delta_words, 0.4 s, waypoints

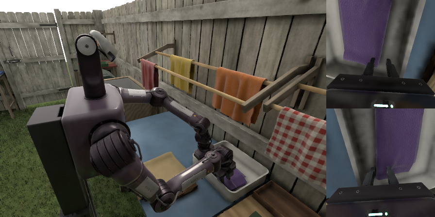R 327 755 660, 22 97 12, 86 -25 45, 32. L 255 755 793, 22 97 12, -85 25 -46, 31. Base. Camera 811, 0 44 90, 100 1 0

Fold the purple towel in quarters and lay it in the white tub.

R left 16 up 38 near 10 tipaway 2 tipright 4 open 4 L left 18 up 38 near 9 tipaway 2 tipright 4 open 3 B500500500
